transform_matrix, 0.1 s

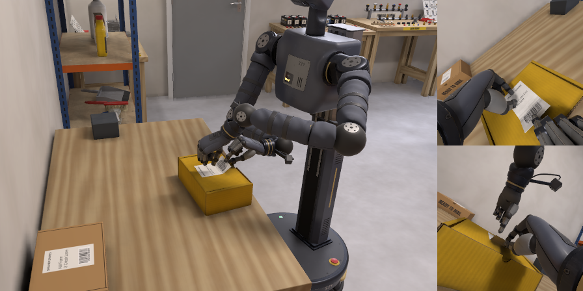R 475 95 109, 82 -17 -55, 54 -11 84, 0, tips 15 43 124, 17 54 125, 7 45 63, -10 43 56, -22 42 51. L 551 96 123, -8 -15 -98, -89 45 1, 4, tips 15 -33 124, 16 -60 125, 6 -43 74, -10 -40 66, -22 -39 59. Base. Camera 1164 1114 778, -48 -76 -45, -85 52 4
right matrix: 0.200 0.536 0.820 0.475 0.980 -0.108 -0.168 0.095 -0.001 0.837 -0.547 0.109; gripper: 0.000; thumb: 0.015 0.043 0.124; index: 0.017 0.054 0.125; middle: 0.007 0.045 0.063; ring: -0.010 0.043 0.056; little: -0.022 0.042 0.051
left matrix: -0.439 -0.895 -0.085 0.551 -0.882 0.447 -0.152 0.096 0.174 0.008 -0.985 0.123; gripper: 0.004; thumb: 0.015 -0.033 0.124; index: 0.016 -0.060 0.125; middle: 0.006 -0.043 0.074; ring: -0.010 -0.040 0.066; little: -0.022 -0.039 0.059
base: 0.000 0.000 0.000

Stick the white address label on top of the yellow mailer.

right matrix: 0.200 0.536 0.820 0.475 0.980 -0.108 -0.168 0.096 -0.001 0.837 -0.547 0.110; thumb: 0.016 0.051 0.121; index: 0.018 0.043 0.120; ring: -0.010 0.042 0.056; little: -0.021 0.041 0.051
left matrix: -0.439 -0.895 -0.083 0.549 -0.881 0.447 -0.154 0.089 0.175 0.005 -0.985 0.100; thumb: 0.016 -0.033 0.125; index: 0.016 -0.060 0.126; ring: -0.010 -0.040 0.065; little: -0.021 -0.039 0.059
